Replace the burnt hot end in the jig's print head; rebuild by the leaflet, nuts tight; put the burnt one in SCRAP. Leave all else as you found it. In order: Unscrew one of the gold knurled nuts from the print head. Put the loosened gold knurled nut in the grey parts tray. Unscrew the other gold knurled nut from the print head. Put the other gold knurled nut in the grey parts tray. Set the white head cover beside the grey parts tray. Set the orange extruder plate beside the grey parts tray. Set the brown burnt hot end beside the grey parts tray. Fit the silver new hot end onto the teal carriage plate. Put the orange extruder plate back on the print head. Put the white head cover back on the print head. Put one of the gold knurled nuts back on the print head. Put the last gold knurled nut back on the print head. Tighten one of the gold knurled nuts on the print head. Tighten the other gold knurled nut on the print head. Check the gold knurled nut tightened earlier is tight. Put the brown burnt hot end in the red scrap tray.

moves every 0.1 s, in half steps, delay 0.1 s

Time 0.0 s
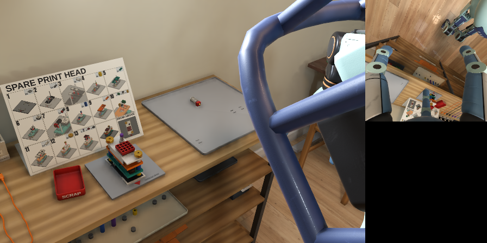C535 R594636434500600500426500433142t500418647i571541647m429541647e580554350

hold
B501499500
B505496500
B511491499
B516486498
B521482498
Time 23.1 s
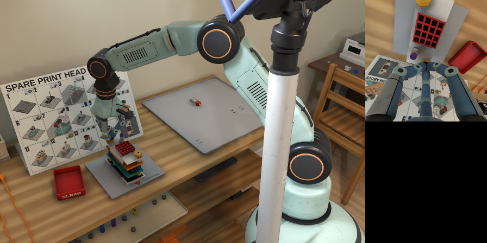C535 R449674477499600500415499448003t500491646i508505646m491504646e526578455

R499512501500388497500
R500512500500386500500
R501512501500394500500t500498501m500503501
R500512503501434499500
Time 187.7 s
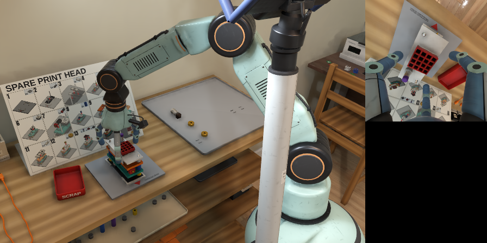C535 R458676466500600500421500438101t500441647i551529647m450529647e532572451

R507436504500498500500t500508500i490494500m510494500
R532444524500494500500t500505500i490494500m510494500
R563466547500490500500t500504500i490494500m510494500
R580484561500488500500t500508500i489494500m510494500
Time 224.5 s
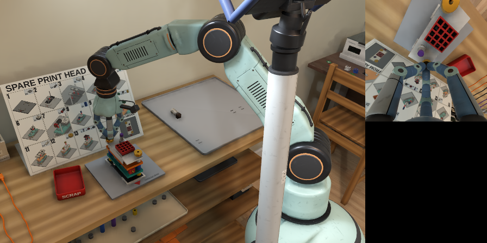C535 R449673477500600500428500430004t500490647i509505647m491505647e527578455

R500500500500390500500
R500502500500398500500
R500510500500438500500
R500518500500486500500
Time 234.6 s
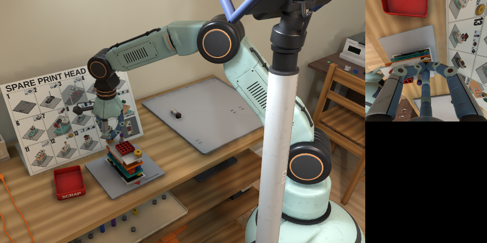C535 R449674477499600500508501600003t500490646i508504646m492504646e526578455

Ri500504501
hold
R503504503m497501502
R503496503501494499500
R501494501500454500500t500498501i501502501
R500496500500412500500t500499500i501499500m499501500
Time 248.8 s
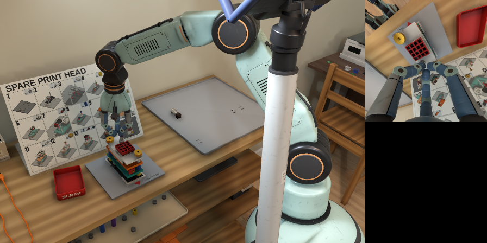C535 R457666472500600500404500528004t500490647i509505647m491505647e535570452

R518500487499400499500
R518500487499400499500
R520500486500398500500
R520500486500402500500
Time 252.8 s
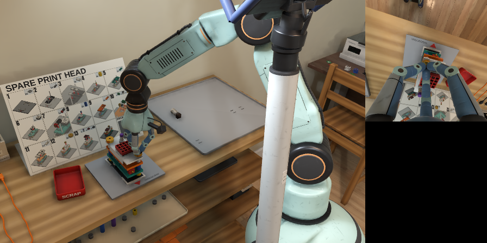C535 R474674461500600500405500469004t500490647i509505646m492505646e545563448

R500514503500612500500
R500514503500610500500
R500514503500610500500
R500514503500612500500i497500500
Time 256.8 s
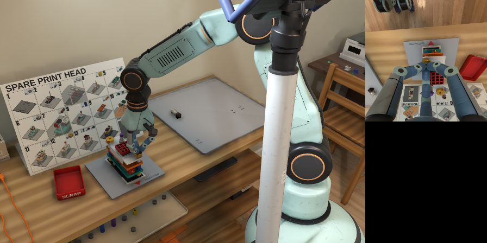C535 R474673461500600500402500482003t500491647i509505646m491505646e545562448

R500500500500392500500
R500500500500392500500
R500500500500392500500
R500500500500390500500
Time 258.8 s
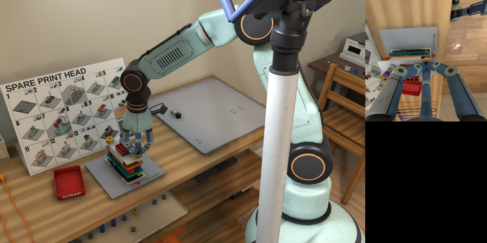C535 R474674461500600500499500400003t500491646i509504646m492505646e545563448

R499514501499614499500
R499514501499612499500m498500501
R499514501500612500500i499502501
R500514503501614499500
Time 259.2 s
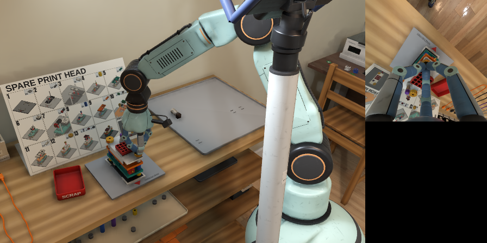C535 R474674461500600499425499433003t500490646i509503646m492504646e545563448

R500514503501612499500i499503501
R501512501500612500500t500498502m498501502
R501512501500614500500
R501512501500612500500i499504502m497501502
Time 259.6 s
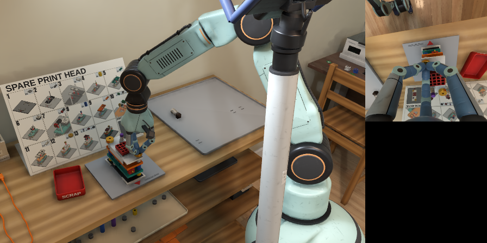C535 R474674461499600500401499511003t500490646i509503646m492504646e545563448

R499514501500614500500i499504501
R499514501500612500500m497501501
R501514501499612499500i499505501
R501514501499610499500m497502501
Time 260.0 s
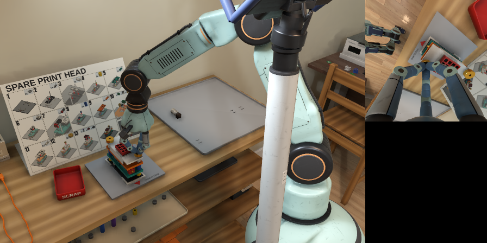C535 R474674461499600500442500581002t500490647i508504647m492504647e545563448

R501514501501612499500
R501514501501612499500i500505501m497502501
R501514501501612499500t500497501
R501514501501612499500
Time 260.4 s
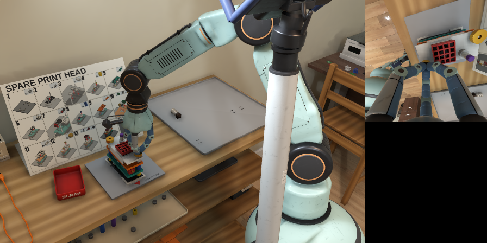C535 R474674461499600500520500598002t500491647i508504647m492505647e545563448

R501512501500610500500
R501512501500612500500i501505501
R500512500499612499500t500496502
R500512500500602497500
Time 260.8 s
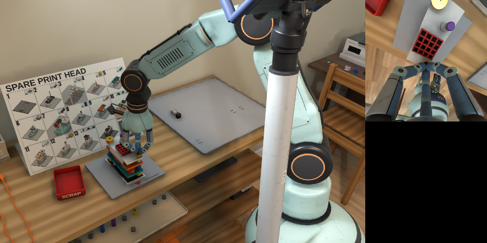C535 R474674461499600500586501551003t500491646i507505646m491505646e545563448

R500512500501564499500m497501502
Ri502503502
hold
Rt500495502
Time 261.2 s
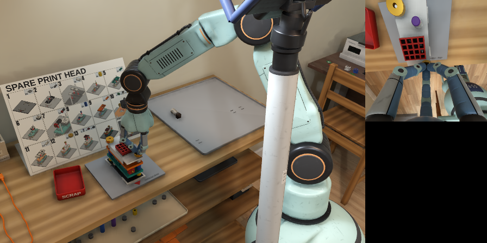C535 R474674461499600500600501506003t500491646i507506646m491505646e545563448

R500512500499502499500i503502502
R500510500
R500502500
R500496500500494500500
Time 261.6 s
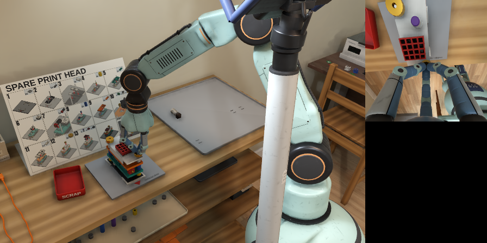C535 R474674461500600500600500506003t500491646i507506646m491505646e545563448

R501494499500454500500m498501502
R501496499500414500500t500502499i501500500m501500500
R500498500500396500500t500503499i499498499m502499499
R499500501500390500500t500503499
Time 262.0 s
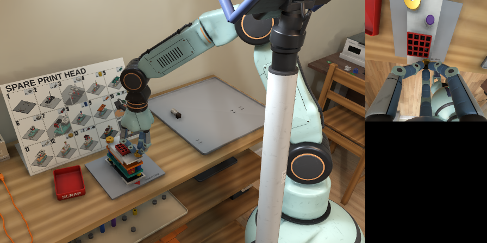C535 R474673461500600500592500538009t500487648i510508648m489506648e545562448

R500500500500388500500i499498499m502499499
R500500500500390500500
R500500500500390500500
R500502500500390500500
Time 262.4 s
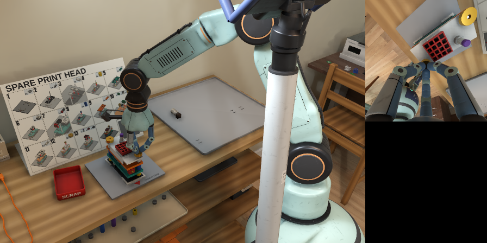C535 R474673461500600500534500594005t500490647i509505647m491505647e545562447

R500500500500392500500
R500500500499392499500
R500500500499392499500
R500500500500390500500
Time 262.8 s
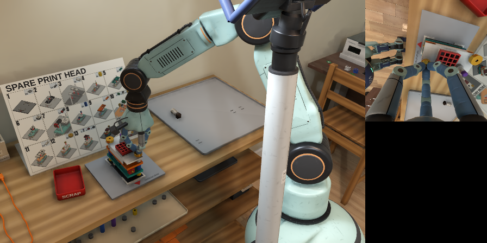C535 R474673461500600500454500589004t500490647i509505647m492505647e545562448

R500500500500390500500
R500500500500388500500
R500500500500390500500
R500500500500390500500
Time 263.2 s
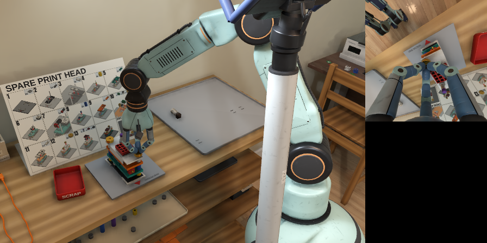C535 R474673461500600500403500525004t500490647i509505647m492505647e545562448

R500500500500390500500
R500500500500390500500
R500500500500390500500
R500502500500390500500
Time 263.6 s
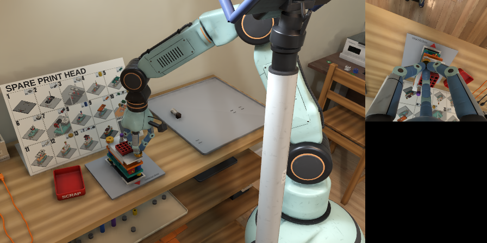C535 R474673461500600500411500454004t500490647i509505647m492505647e545562448

R500502500501390499500
R500500500501390499500
R500500500500390500500
R500500500500390500500
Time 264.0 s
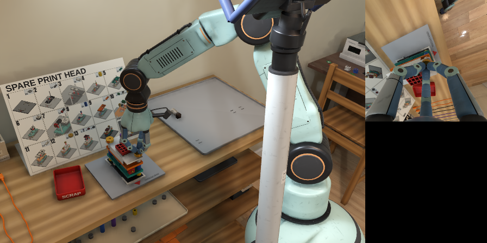C535 R474673461500600500484500401004t500490647i509505647m492505647e545562447

R500500500500394500500
R500500500500392500500
R500500500500390500500
R500502500500398500500
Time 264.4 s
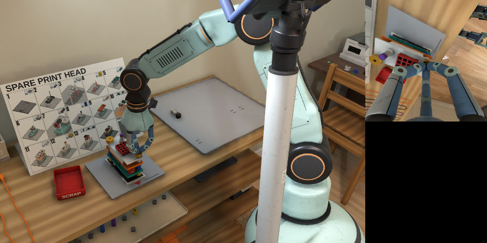C535 R474673461500600500563500422004t500490647i509505647m492505647e545562448

R500510500500438500500
R500518500500484500500
R500514500500542500500
R500514500499588499500
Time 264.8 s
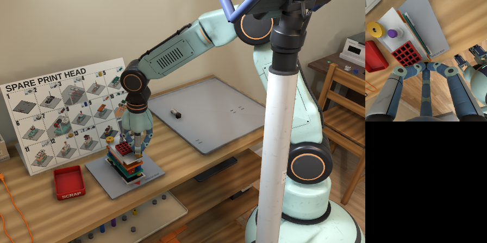C535 R474674461499600500591501459004t500490647i509505647m492505647e545563448

R500514500499608499500m499500500
R500514500500612500500
R501514499500610500500i499499500
R500514500499612499500
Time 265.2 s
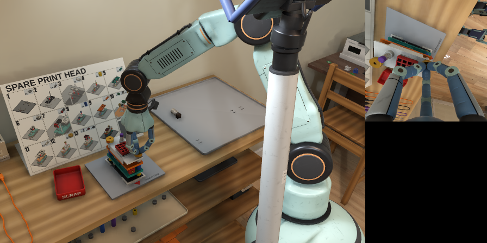C535 R474674461499600500541500409004t500490646i509505646m492505646e545563448

R500514500499614499500
R500514500499614499500
R499514499500612500500i498499500
R499514499500610500500
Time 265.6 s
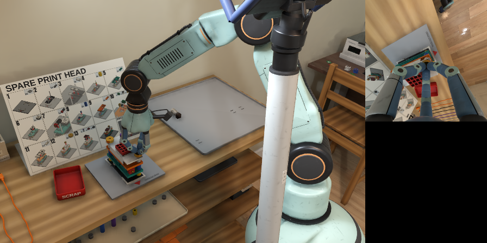C535 R474674461500600500460500409004t500490646i509505646m492505646e545563448

R499514499500612500500
R500514500499614499500t500501500
R499514501500612500500
R499514501500610500500
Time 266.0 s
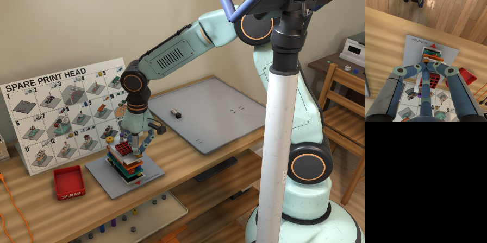C535 R474674461500600500405500468004t500490647i509505646m491505646e545563448

R499514501500610500500
R499514501500614500500
R499514501500612500500
R499514501500614500500i497500500
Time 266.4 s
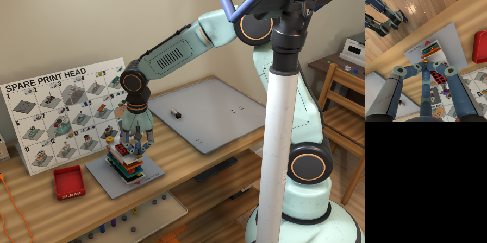C535 R474674461500600500412500548004t500490647i509505646m491505646e545563448

R499514501500612500500
R499514501501612501500
R501512501501612499500
R501512501501612499500i498501501
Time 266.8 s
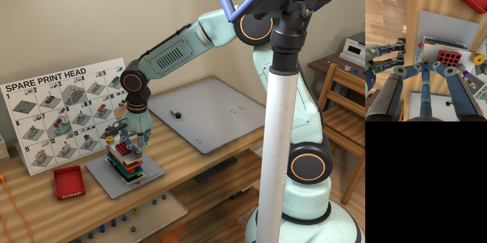C535 R474674461499600500477500597003t500490646i508504646m491504646e545563448

R501512501501614499500
R501512501500612500500i499501501m501501501
R503512500500610500500t500500501
R501512499499612499500i500502501
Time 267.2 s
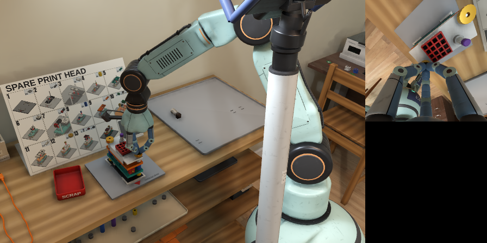C535 R474674461499600500556500583002t500491646i507504647m491505646e545563448

R501512499499612499500m500501500
R501514499501606499500i500503500
R501514499501566499500t500499500i501503500
hold
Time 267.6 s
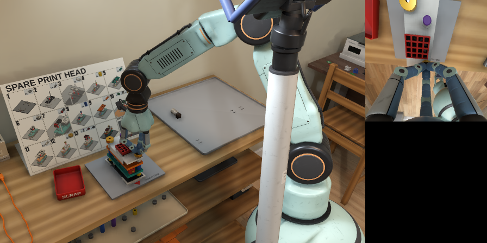C535 R474674461499600500599501516001t500492647i507504647m492505647e545563448

Rt500498501
R501512499499502499500
Rt500497501m499499501
Ri501502501
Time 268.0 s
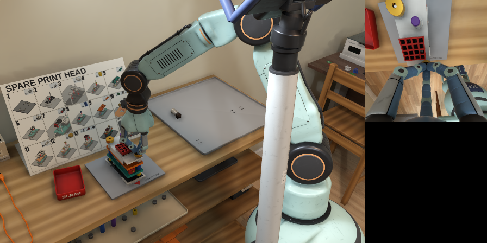C535 R474674461499600500600501506002t500492646i508505646m492506646e545563448

hold
R500510500t500497501i502503501
R500502500
R500494500500490500500t500497502i502503502
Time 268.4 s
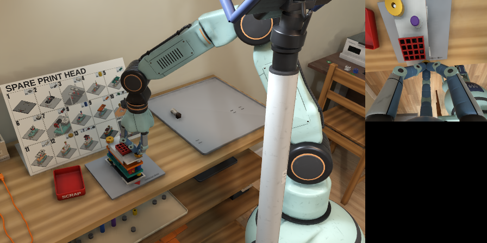C535 R474674461499600500600501506002t500491646i508504646m492505646e545563448

R500494500500450500500m498499501
R501496499500412500500t500501500i500499500m499500500
R500500500500396500500i499498499m500500499
R500500500500390500500t500502499
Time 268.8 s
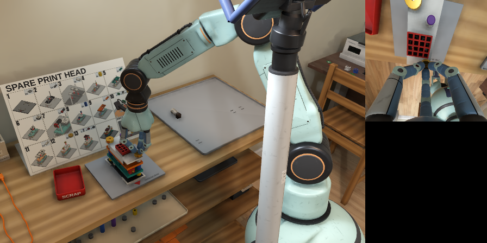C535 R474673461500600500592500540007t500488648i510507648m491504647e545562448

R500500500500390500500
R500500500500390500500
R500500500500390500500
R500500500500390500500
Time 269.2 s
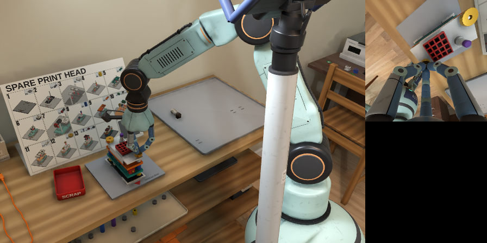C535 R474673461500600500532500595004t500490647i509506647m491504646e545562448

R500500500500390500500
R500500500500390500500
R500500500499392499500
R500500500500390497500
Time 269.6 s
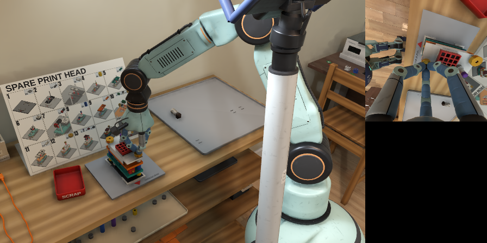C535 R474673461499600500452500588004t500490647i509506647m491504646e545562448

R500500500500390500500
R500500500500388500500
R500500500500392500500
R499502499500392500500
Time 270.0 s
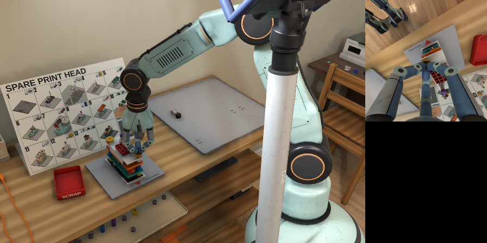C535 R474673461500600500403500522004t500490647i509506647m491504646e545562448

R500502500500390500500
R500500500500388500500
R500498500500390500500
R500500500500390500500
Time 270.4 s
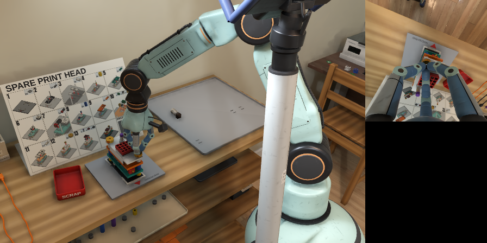C535 R474673461500600500418500443004t500490647i509506647m491504646e545562448

R500500500500390500500
R500500500501390499500
R500500500501390499500
R500500500500388500500
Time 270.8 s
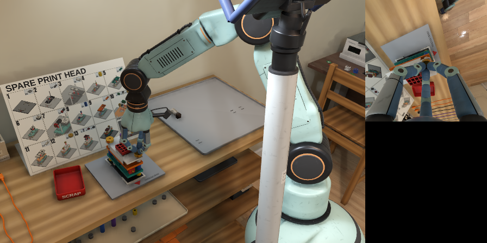C535 R474673461500600500486500401004t500490647i509506647m491504646e545562447

R500500500500392500500
R500500500500390500500
R500500500499390499500
R500502500500402500500
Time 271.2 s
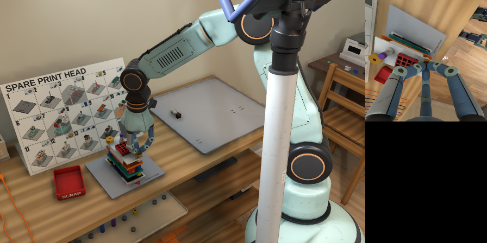C535 R474673461500600500556500417004t500490647i509506647m491504646e545562447

R500512500500440500500
R500518500500490500500
R500514500500548500500
R500514500500592500500i500499500
